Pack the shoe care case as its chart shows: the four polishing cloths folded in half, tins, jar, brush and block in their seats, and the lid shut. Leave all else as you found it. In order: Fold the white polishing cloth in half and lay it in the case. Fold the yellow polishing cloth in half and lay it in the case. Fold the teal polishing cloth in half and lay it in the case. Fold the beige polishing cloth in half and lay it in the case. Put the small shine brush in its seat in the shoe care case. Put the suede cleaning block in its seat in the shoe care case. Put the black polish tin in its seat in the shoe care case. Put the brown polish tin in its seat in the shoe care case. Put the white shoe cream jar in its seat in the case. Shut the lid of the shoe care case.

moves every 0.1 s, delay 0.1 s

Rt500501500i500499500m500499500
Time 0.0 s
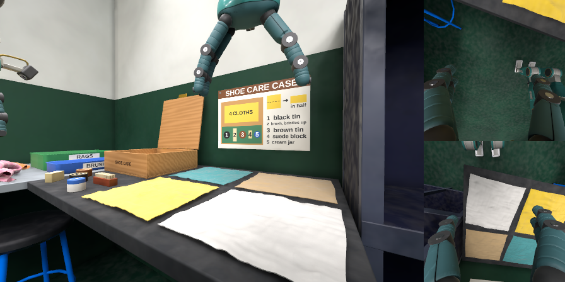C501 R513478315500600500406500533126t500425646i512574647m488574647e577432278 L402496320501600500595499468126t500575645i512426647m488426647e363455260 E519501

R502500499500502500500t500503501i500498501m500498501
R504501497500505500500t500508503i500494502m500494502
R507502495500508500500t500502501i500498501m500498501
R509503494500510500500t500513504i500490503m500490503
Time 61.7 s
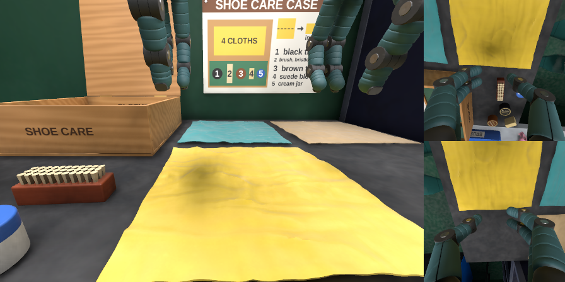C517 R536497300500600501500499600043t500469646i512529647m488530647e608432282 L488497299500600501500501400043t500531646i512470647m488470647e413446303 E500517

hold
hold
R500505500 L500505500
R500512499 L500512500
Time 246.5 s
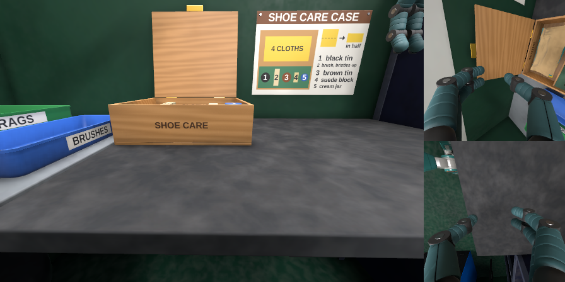C517 R573483312500600500503500600059t500461645i512538647m488538647e626439263 L483422378502557582499582443034t500526645i512475646m488475646e425426299 E500517

L500500501 B553500500
B546500500
B535500500
B519500500
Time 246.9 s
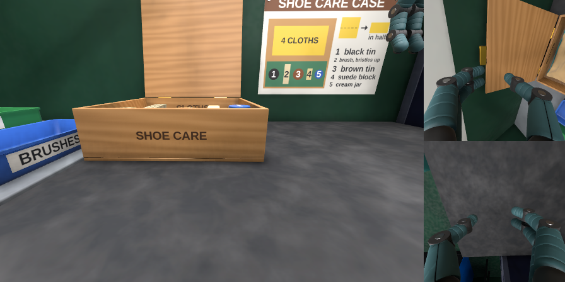C517 R573483312500600499503501600059t500461645i512538647m488538647e626439262 L483423379502558582499582442034t500526645i512475646m488475646e425425298 E500517

hold
hold
hold
hold
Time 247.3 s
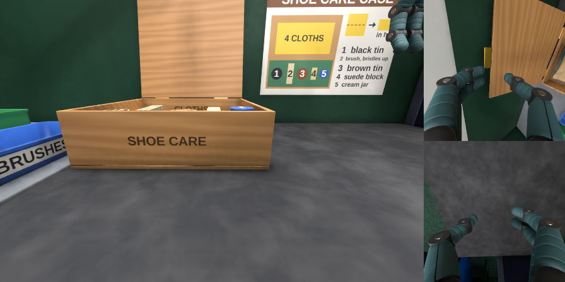C517 R573483312500600500503500600059t500461645i512538647m488538647e626439263 L483422378502557582499582443034t500526645i512475646m488475646e425426299 E500517

hold
hold
hold
hold
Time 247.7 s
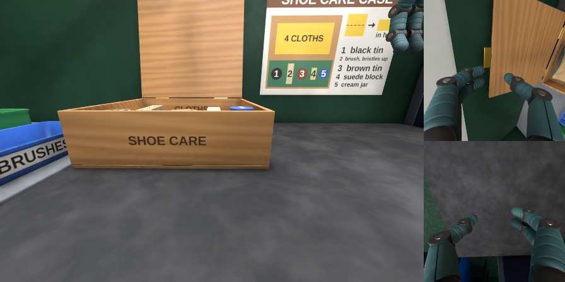C517 R573483312500600500503500600059t500461645i512538647m488538647e626439263 L483422379502558582499582442034t500526645i512475646m488475646e425425298 E500517

hold
L501501503t500501500i500499500m500499500
L502502506499500500500t500502500i500498500m500498500
L502503510
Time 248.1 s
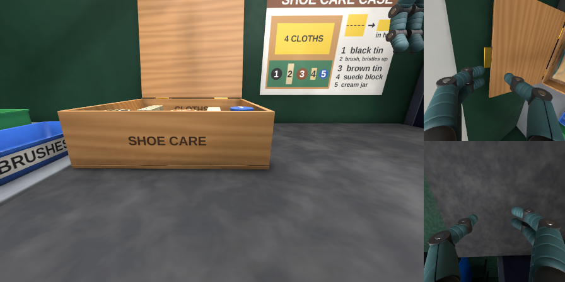C517 R573483312500600500503500600059t500461645i512538647m488538647e626439263 L483422379502558582499582442034t500526645i512475646m488475646e425426299 E500517

L503504512499500500500t500503500i500497500m500497500
L503505514498500500500
L503505515498500500500t500503500i500497500m500497500
L503505515498500500500
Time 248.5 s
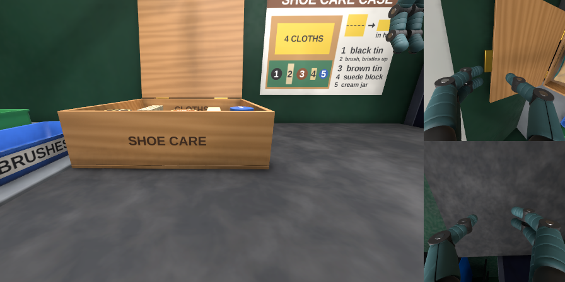C517 R573483312500600500503500600059t500461645i512538647m488538647e626439263 L485424384501560580499580440040t500529646i512472647m488472647e429426300 E500517

L503506515498500500500
L502506515498500500500
L502506515
L502506514499500500500
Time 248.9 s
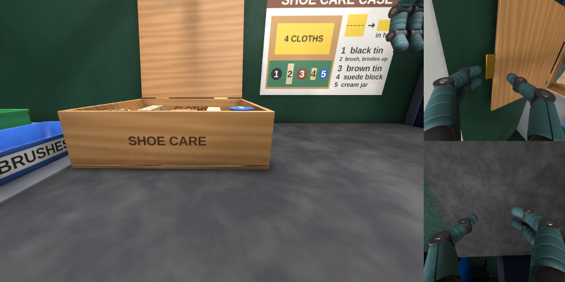C517 R573483312500600500503500600059t500461645i512538647m488538647e626439263 L486427391501562578499578438043t500531646i512470647m488470647e436427301 E500517

L501506512498500500500
L501505509
L501503507
L500502504
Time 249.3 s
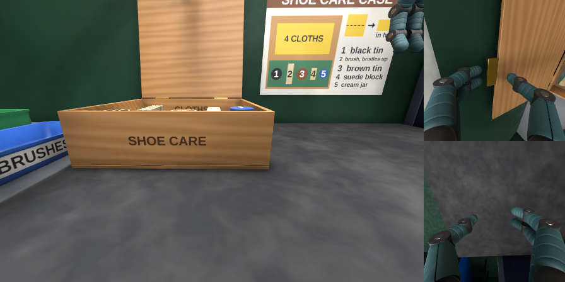C517 R573483312500600500503500600059t500461645i512538647m488538647e626439263 L487429396501564577499577436044t500531646i512470647m488470647e442428302 E500517

hold
hold
hold
hold
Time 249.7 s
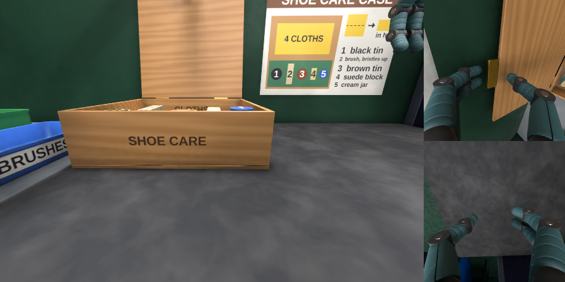C517 R573483312500600500503500600059t500461645i512538647m488538647e626439263 L487430397501564577499577436044t500531646i512470647m488470647e443428302 E500517

L500500500499500500500
L500501501
L501501501
L500502502
L500503502500500501500
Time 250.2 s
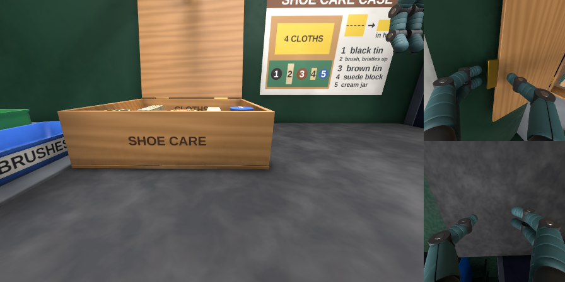C517 R573483312500600500503500600059t500461645i512538647m488538647e626439263 L487430397502564576499576436044t500531646i512470647m488470647e444428302 E500517

L500504502
L500505501
L500505501
L499505501
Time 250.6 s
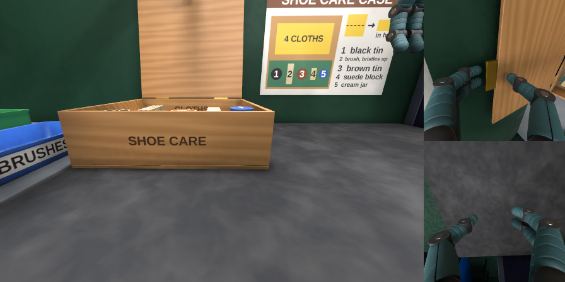C517 R573483312500600500503500600059t500461645i512538647m488538647e626439263 L487432398501564576498576436044t500531646i512470647m488470647e444429302 E500517

L500505500
L500504500
L500504500
L500505500
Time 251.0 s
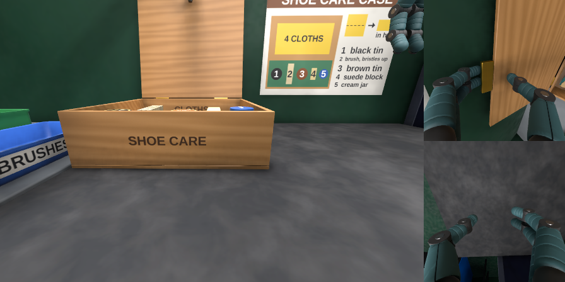C517 R573483312500600500503500600059t500461645i512538647m488538647e626439263 L487434398501564576498576436044t500531646i512470647m488470647e442430303 E500517

L500505500
L500504499
L500504499m500501500
L500503500
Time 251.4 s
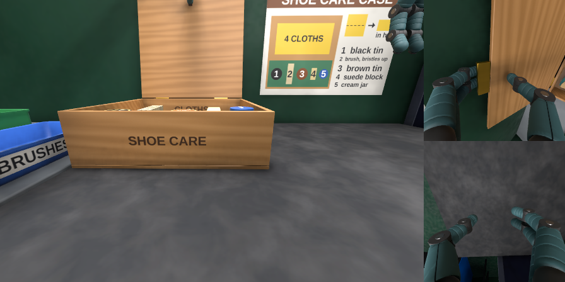C517 R573483312500600500503500600059t500461645i512538647m488538647e626439263 L487436398501564576499576436044t500531646i512470647m488469647e441431303 E500517

hold
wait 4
B499500500
B497500500
B496500500
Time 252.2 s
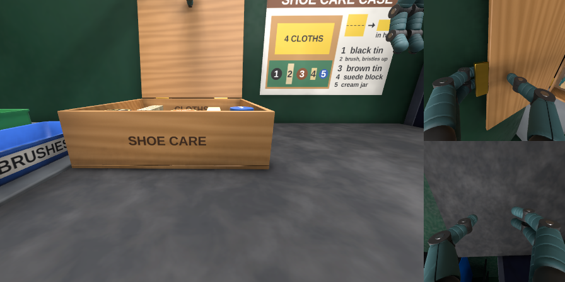C517 R573483312500600500503500600059t500461645i512538647m488538647e626439262 L487436398501565576498576435044t500531646i512470647m488470647e440431303 E500517

B495500500
B493500500
B492500500
B491500500
